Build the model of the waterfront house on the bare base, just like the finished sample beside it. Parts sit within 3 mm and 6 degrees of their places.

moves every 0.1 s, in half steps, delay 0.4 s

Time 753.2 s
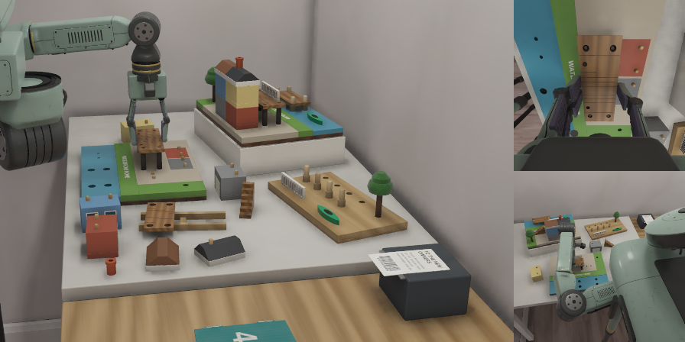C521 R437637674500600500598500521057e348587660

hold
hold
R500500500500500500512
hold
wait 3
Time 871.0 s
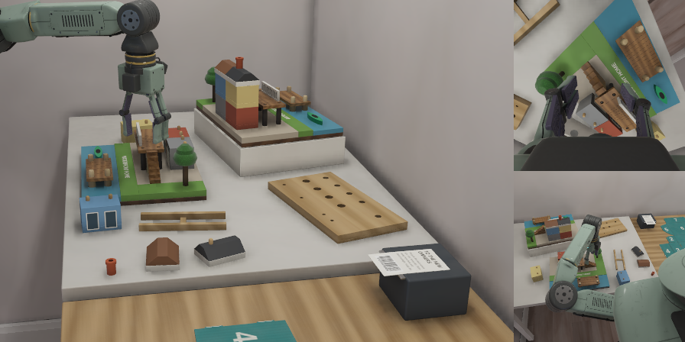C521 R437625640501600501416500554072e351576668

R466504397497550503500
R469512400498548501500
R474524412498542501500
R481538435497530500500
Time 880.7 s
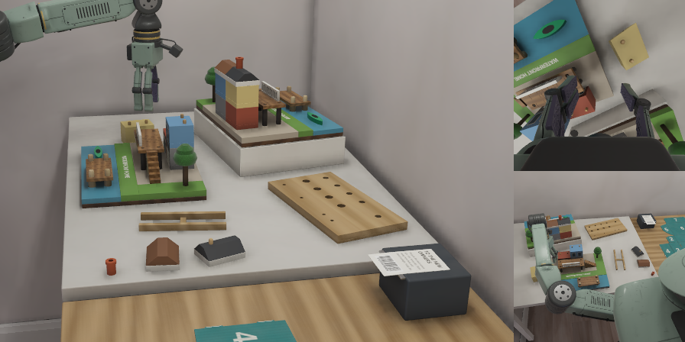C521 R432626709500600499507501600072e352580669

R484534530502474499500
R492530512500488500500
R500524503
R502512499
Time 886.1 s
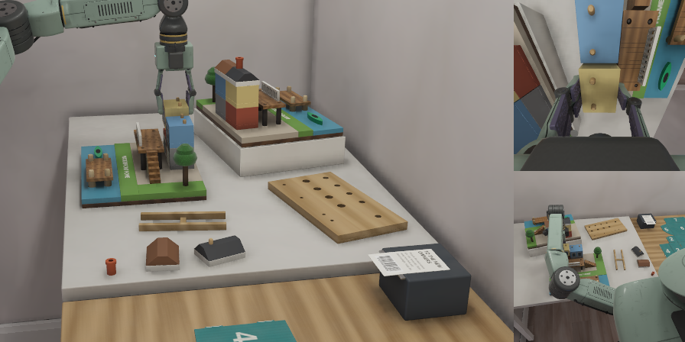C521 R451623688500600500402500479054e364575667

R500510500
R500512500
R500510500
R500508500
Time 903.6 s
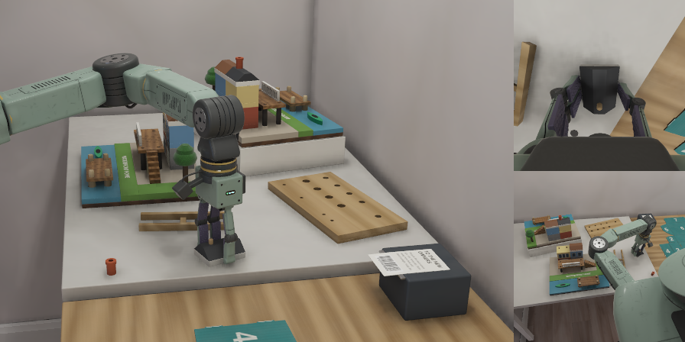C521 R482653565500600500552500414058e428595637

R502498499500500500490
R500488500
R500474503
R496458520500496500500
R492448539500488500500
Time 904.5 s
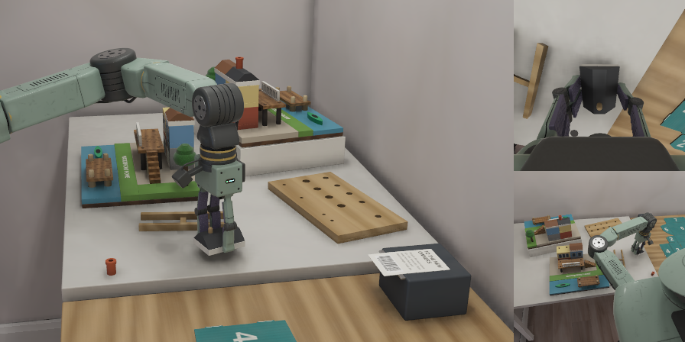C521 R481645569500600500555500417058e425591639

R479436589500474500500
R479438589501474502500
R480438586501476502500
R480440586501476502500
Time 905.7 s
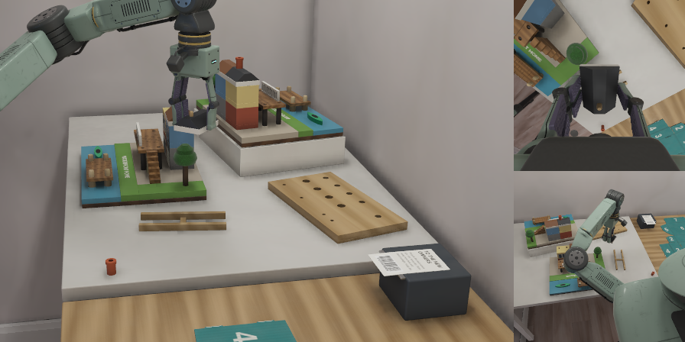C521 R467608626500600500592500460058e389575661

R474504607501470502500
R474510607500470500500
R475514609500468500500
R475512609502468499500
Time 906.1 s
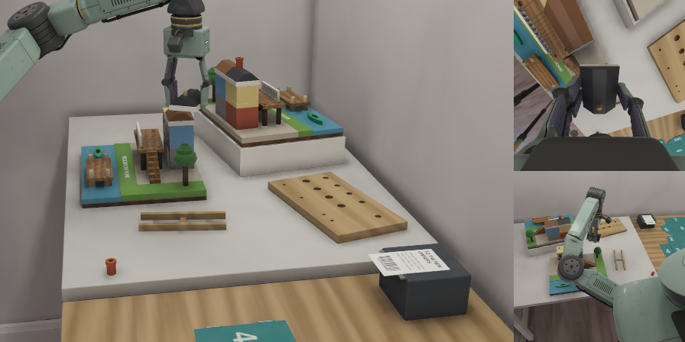C521 R461605648500600500598500481058e378575665

R476514603503470500500
R477520596503472500500
R483526575500478500500
R488530550500486500500
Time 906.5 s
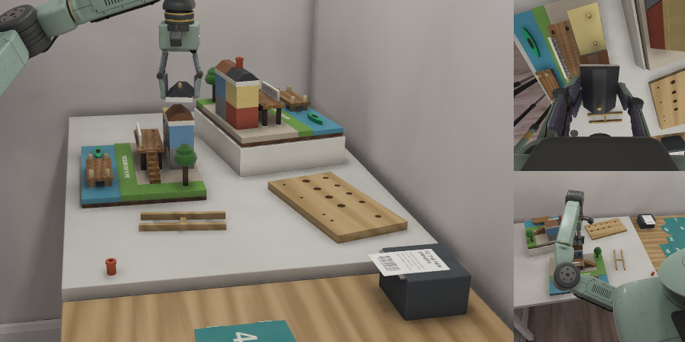C521 R455608671500600499600500504058e370577667

R494532524
R500526506
R502516499
hold
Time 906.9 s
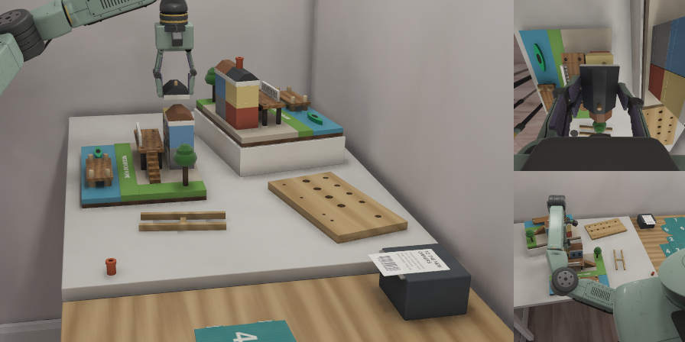C521 R451613687500600499598500520058e368580669

hold
hold
R500500500
hold
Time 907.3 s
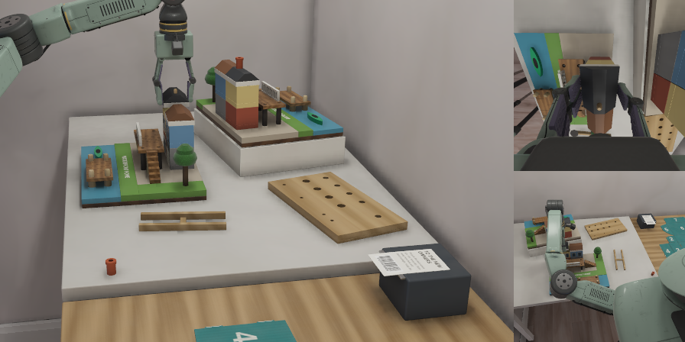C521 R451617688500600500598500521058e367582669

hold
R500502497
R502504496
R503504495
R503504495
R503506495
R502510499
R500512500
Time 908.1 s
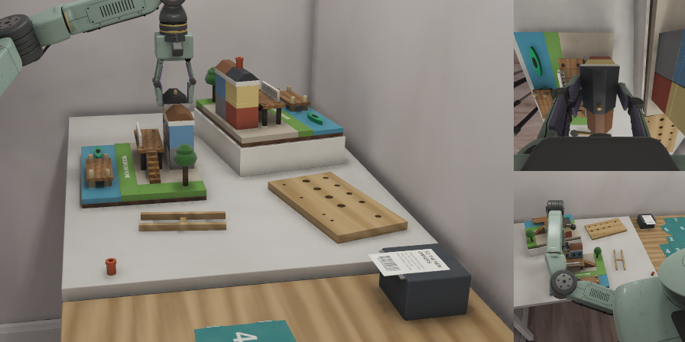C521 R451617688500600500598500521058e367582669

R500512500
R500510500
R500510500
R500512500
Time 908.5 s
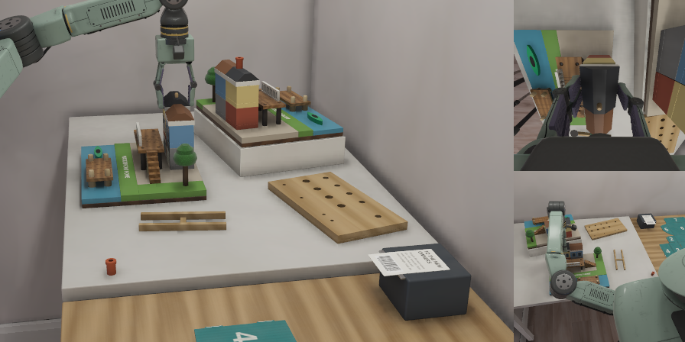C521 R452619687500600500598500521058e367583670

R500508500
R500506500
hold
hold
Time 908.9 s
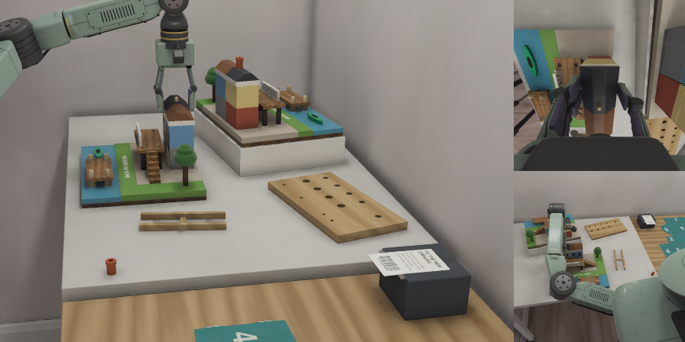C521 R452621687500600500598500521058e366584670

R500500500
hold
hold
hold
R500500500500500500512
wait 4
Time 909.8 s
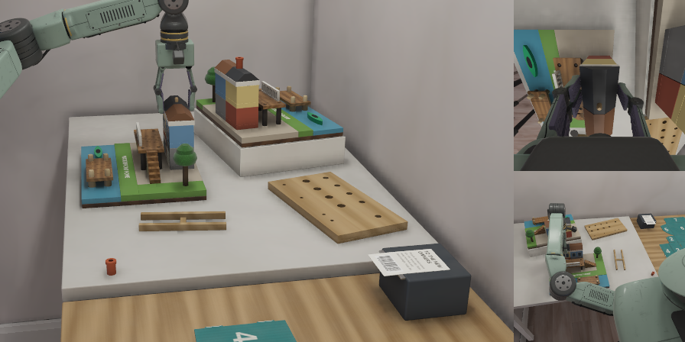C521 R452621687500600500598500521058e366584670

R500492500e499484496
R500480500e499464490
R499454496e501456486
R500434487500500500466
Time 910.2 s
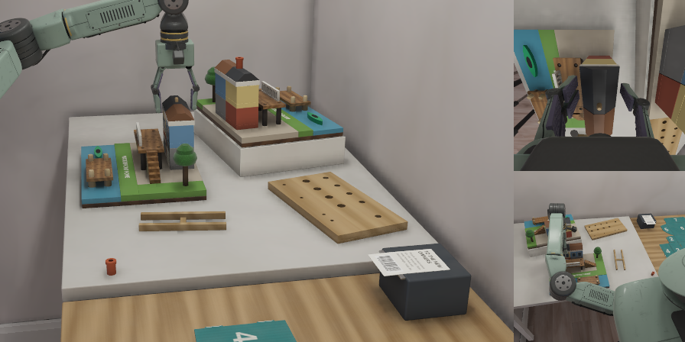C521 R452621687500600500598500521070e366584670

R497438466
R493456440
R489484417
R486504398
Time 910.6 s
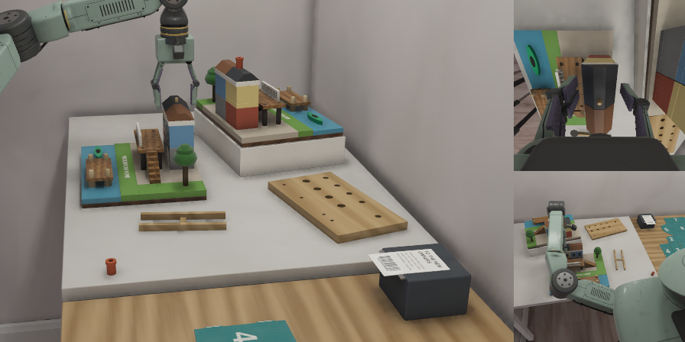C521 R452615686500600500598500521070e367576667

R486522393
R487526390
R485528391
R486528393
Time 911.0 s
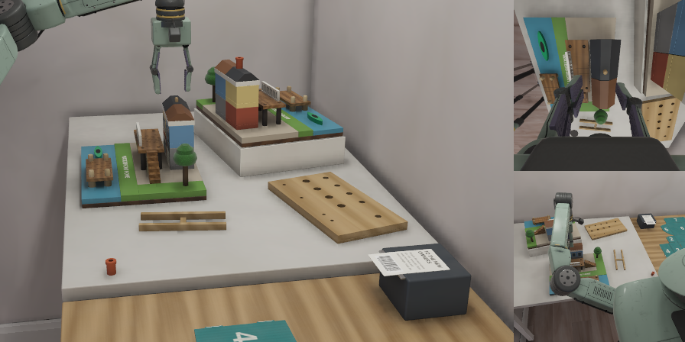C521 R450607672500600500598500521047e363573666

R488528391
R488528389
R487528390
R485528391e535514501
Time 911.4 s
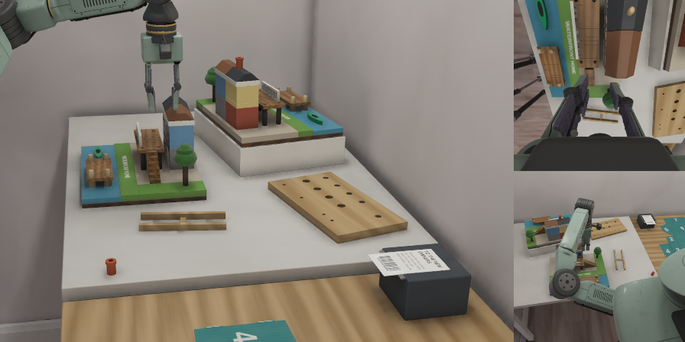C521 R447613649500600501598500521036e361572666

R488526391e547516499
R488528391e550502491
R488526391e559504489
R485526391e573520490
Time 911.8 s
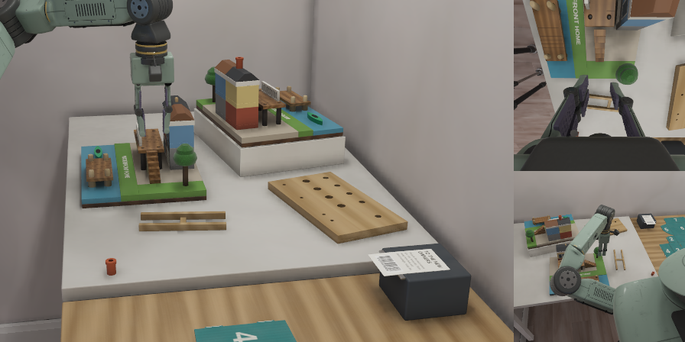C521 R445619626500600501598500521036e366572666

R488528391e575508480
R487528390e581506472
R487526390e590516467
R487528390e592514460
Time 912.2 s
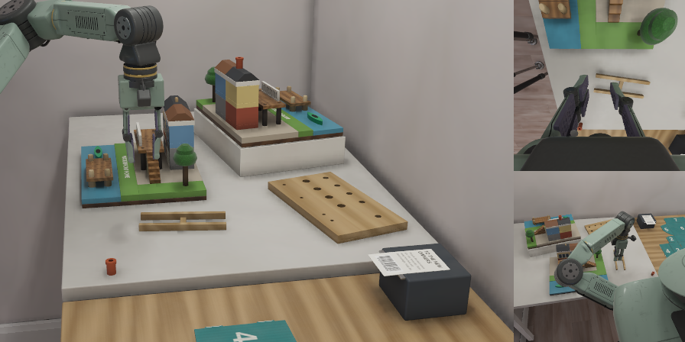C521 R442624603500600501598500521036e379574664

R488528391e599520449
R486526393e597516437
R486530393e586504431
R487532400e573492426
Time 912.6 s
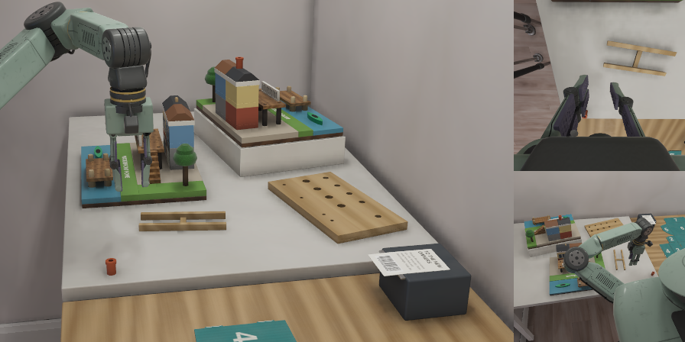C521 R440630579500600500598500521036e398575656

R490534421e555496439
R493536446e539504456
R498534473
R501528492
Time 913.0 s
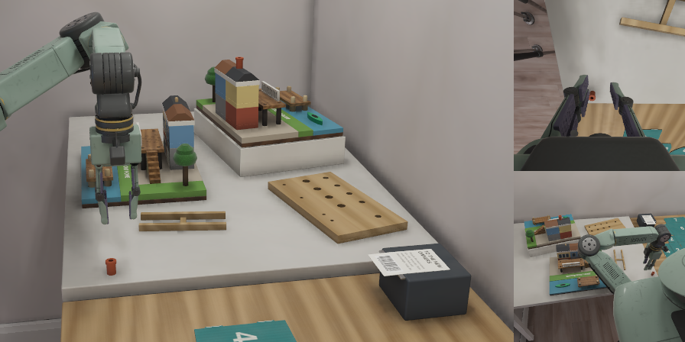C521 R437636557499600501598500521036e417576642

R500518500
R500508500
hold
hold
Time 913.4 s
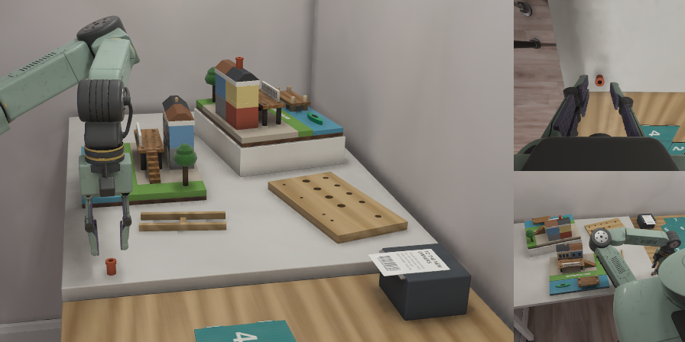C521 R436643547499600500598500521036e423577636

hold
R501512502
R501524502
R501530502
R502528499
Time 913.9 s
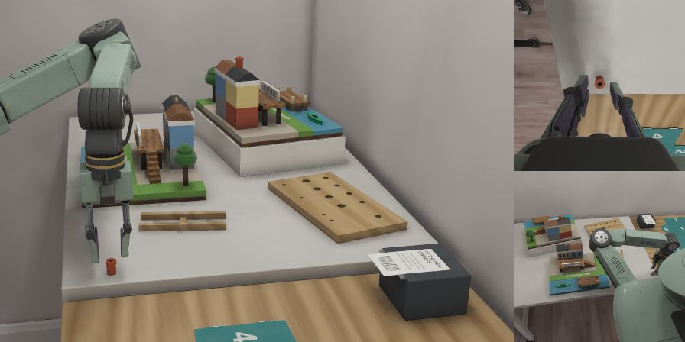C521 R436645547500600500598500521036e423578636

R500518500
hold
R500500500
R500500500500498500477
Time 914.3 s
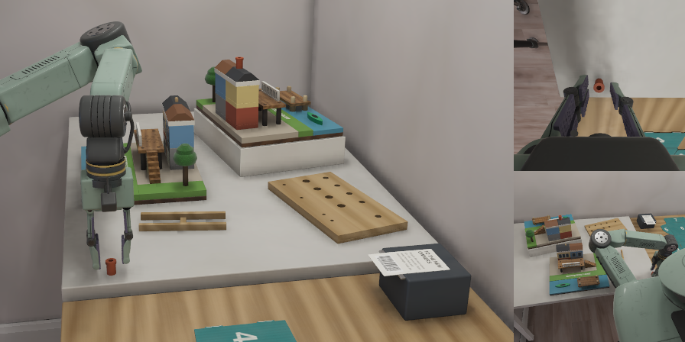C521 R437650547499600500598500521036e424580636

R500500500
hold
hold
hold
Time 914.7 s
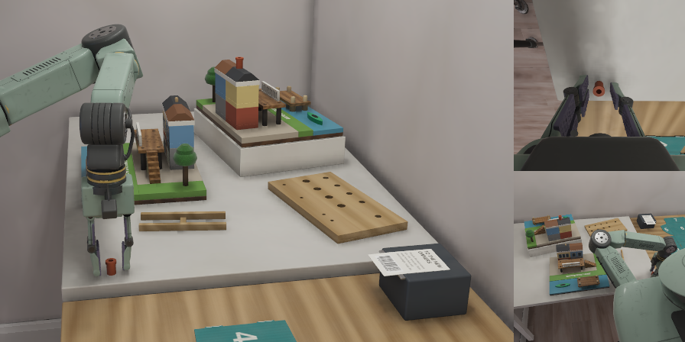C521 R437652547500600500598500521036e424580636

hold
R500498500
R500488500500500500495
R501476504
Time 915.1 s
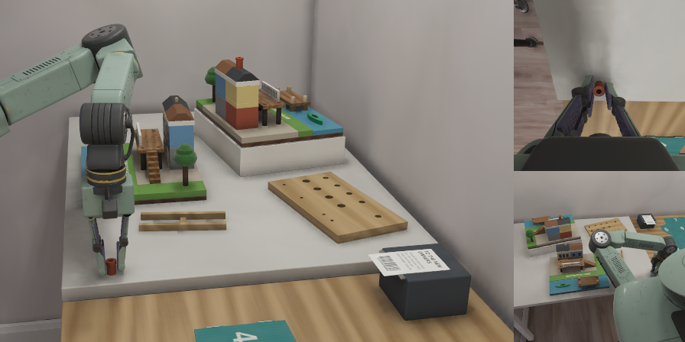C521 R437652547500600500598501522016e424580636

R504466523
R507460547
R510458576500500500500
R513458597
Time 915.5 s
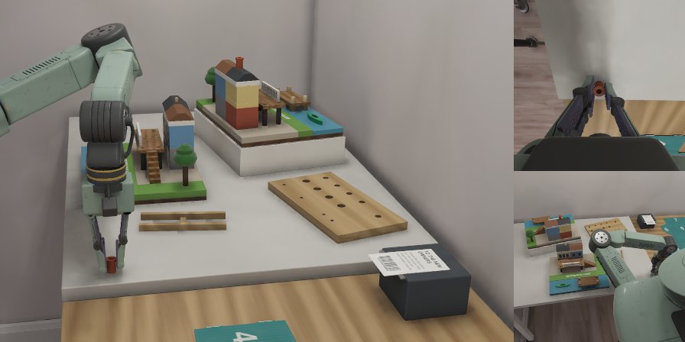C521 R437649547500600500598500522016e424579636

R514462604
R512466606
R514466607
R514466607
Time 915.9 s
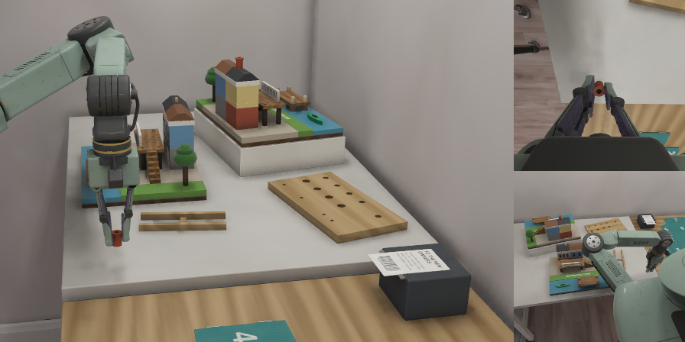C521 R438640562500600499598500522016e411578648

R516464610
R515464609
R515464609
R514466607e429482516
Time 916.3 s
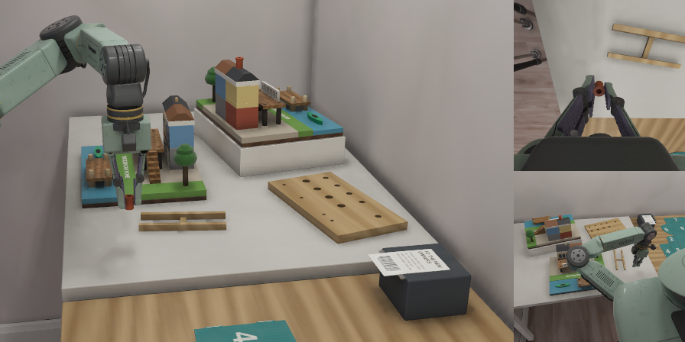C521 R441633584500600499598500521016e394581661

R515466609e433474511
R515464606
R516464610
R515466609e456474498
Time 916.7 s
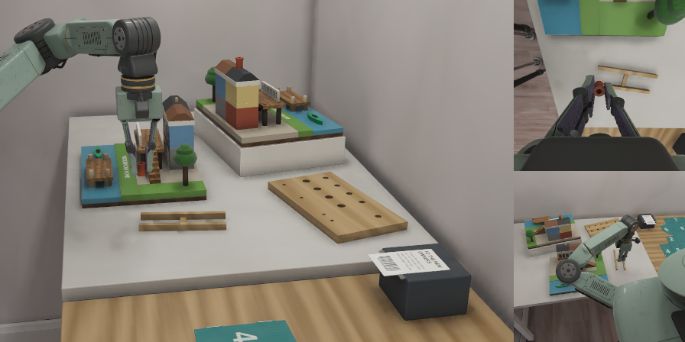C521 R444625608500600499598501521016e378582667

R515464609e461466494
R515462609
R515466609
R515466609
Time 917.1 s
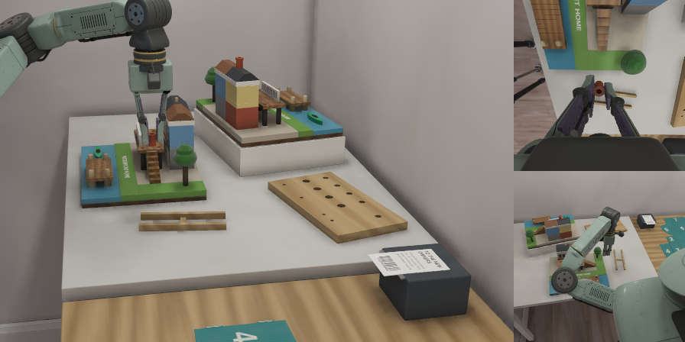C521 R446618630500600499598501521016e368580668

R515466606
R515466606
R515470603
R514476596
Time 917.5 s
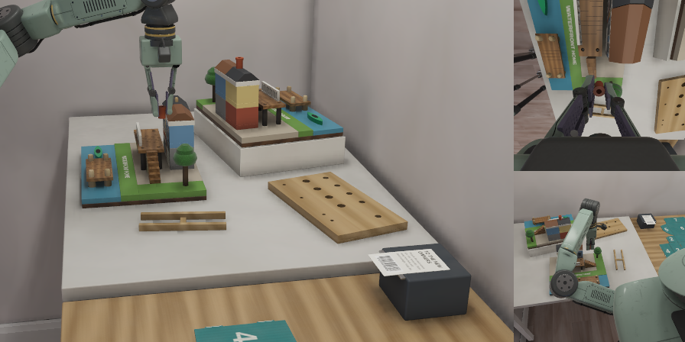C521 R449610654500600499598500521016e364577668

R513492576
R509508553
R507522526
R504526507
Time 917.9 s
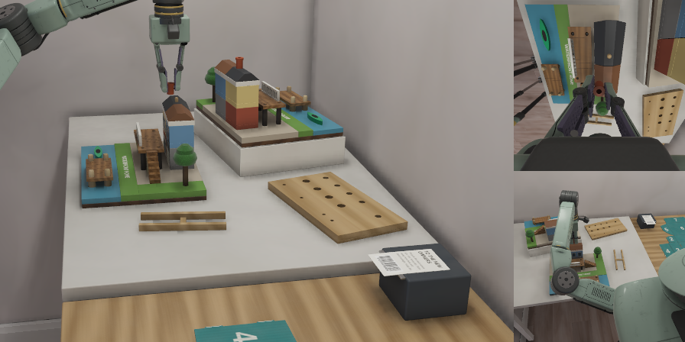C521 R451603675500600499598501521016e368576667

R502518499
hold
hold
hold
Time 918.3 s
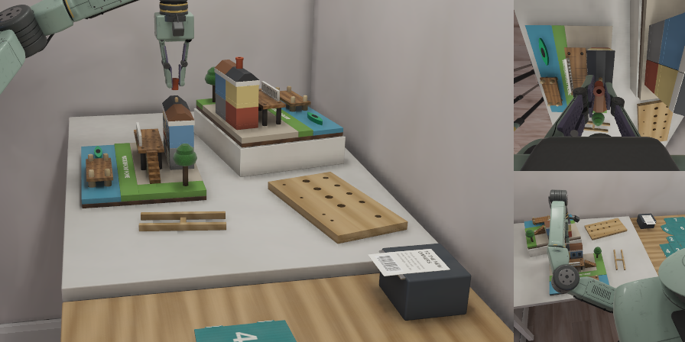C521 R452606683500600500598500521016e369578667

hold
R502502499
R503506497
R504510499
R503512500
R500512500e492498499
R500512500e490492498
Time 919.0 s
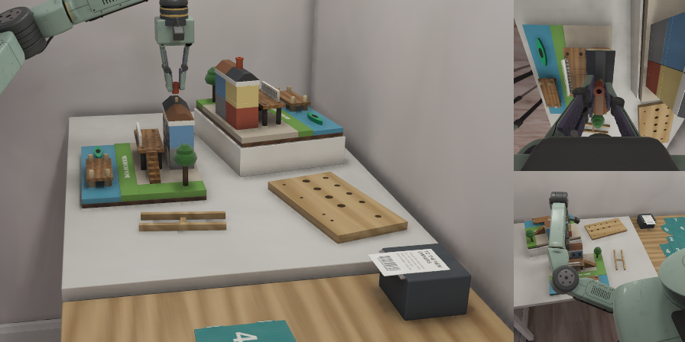C521 R452608683500600500598500521016e369578668

R500510500e493492498
R500512500e494496500
R500512500e494498500
R500510500e494498500
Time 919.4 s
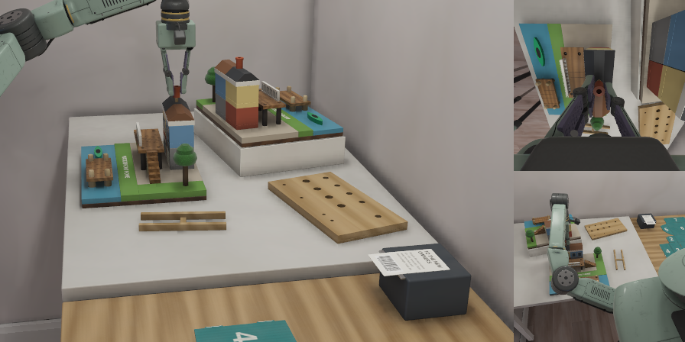C521 R453610682500600500598500521016e368578668

R500506500
hold
hold
R500500500
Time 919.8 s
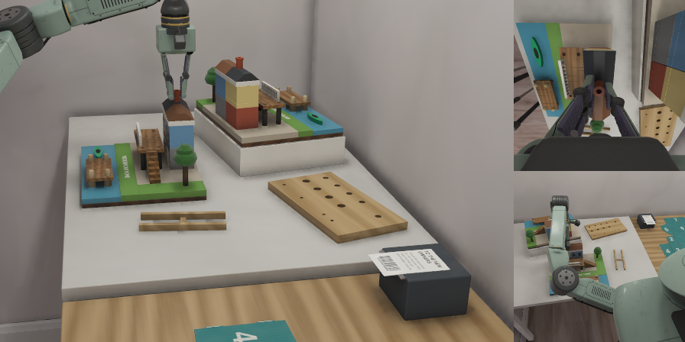C521 R453612682500600500598500522016e368577668

hold
hold
hold
R500500500500500500514
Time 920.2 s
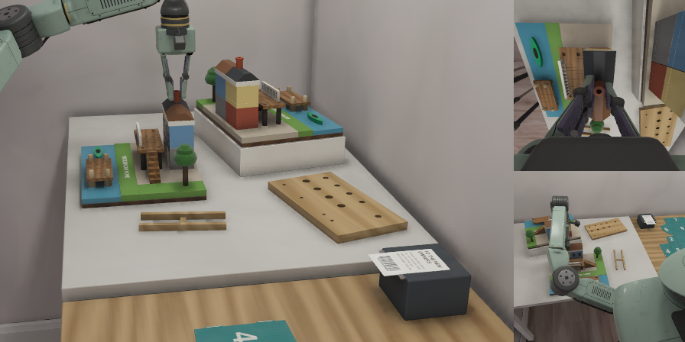C521 R453612682500600500598500522016e367577667

hold
hold
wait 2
R500492500
R499482498500500500540
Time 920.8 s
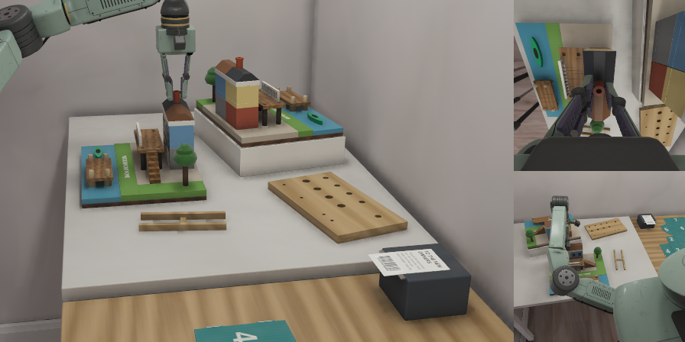C521 R453612682500600500598500522026e368577667

R496472495500500500540
R491466489500500500540
R474464473500500500540
R454466456500500500538
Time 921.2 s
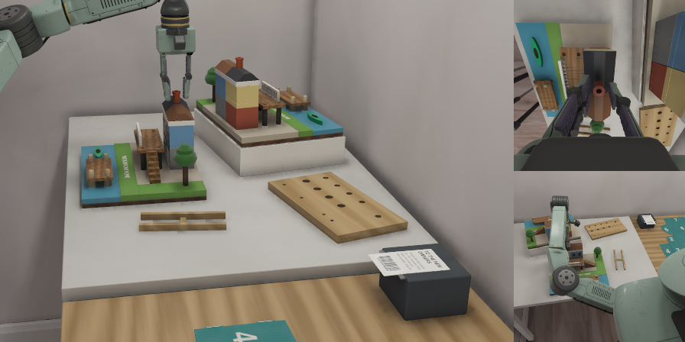C521 R453611683500600500598500522030e368576667

R440470440
R432474434
R429476430e435496498
R427478428e441500499
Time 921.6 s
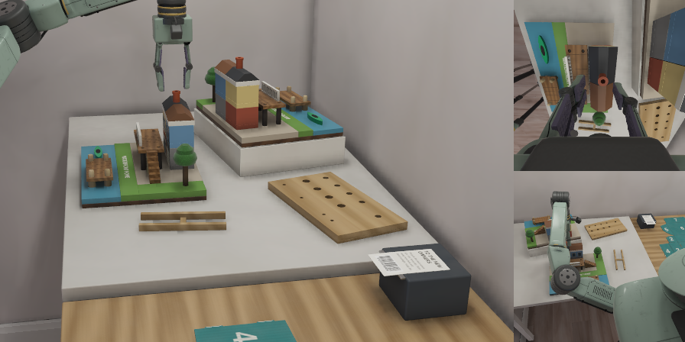C521 R449604678500600500598500521055e363572666

R435480434
R442484442498500501500
R456488459
R472492474
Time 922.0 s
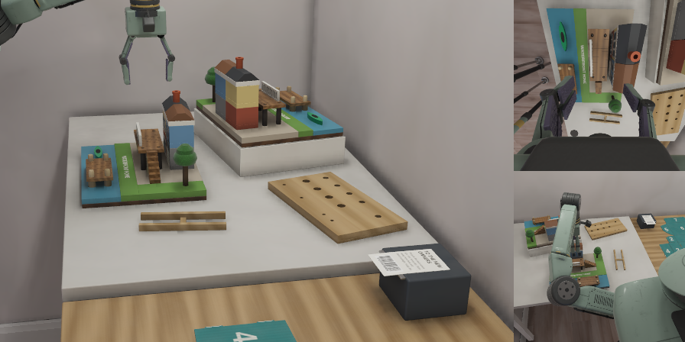C521 R435599664501600501598499521080e349571665

R488496486
hold
R500500500
hold
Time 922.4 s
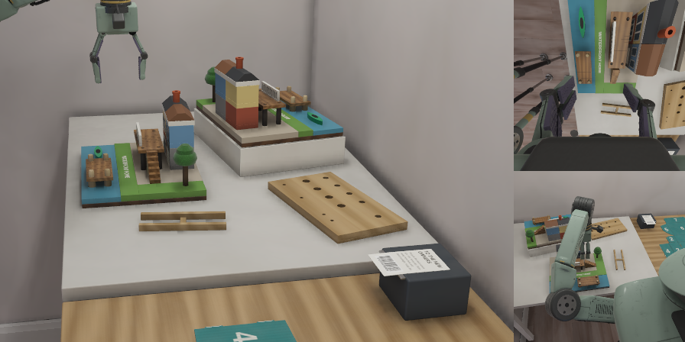C521 R424595653501600501598499521080e341570664

hold
hold
hold
hold
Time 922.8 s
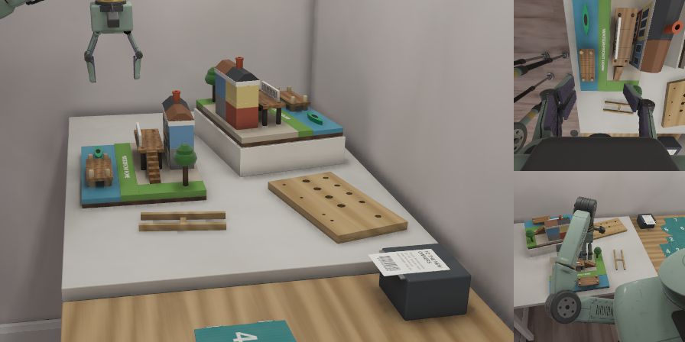C521 R423595652500600500598500521080e341570664

hold
hold
hold
hold
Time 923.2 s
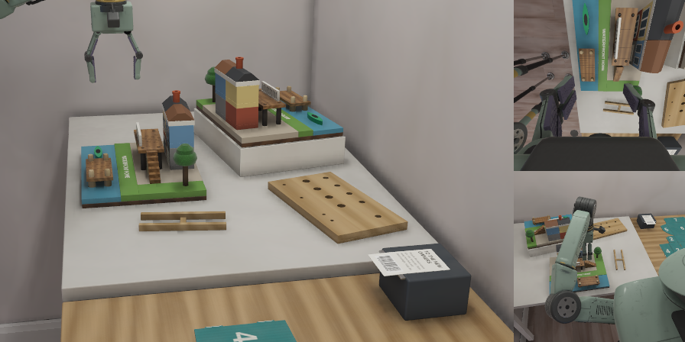C521 R423595652500600500598500521080e341570664

hold
hold
hold
hold
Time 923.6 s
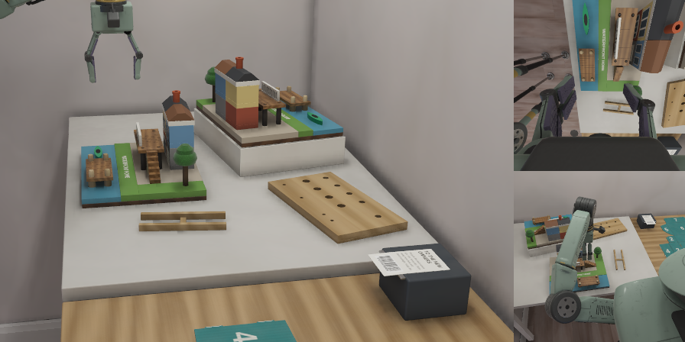C521 R423595652500600500598500521080e341570664

done
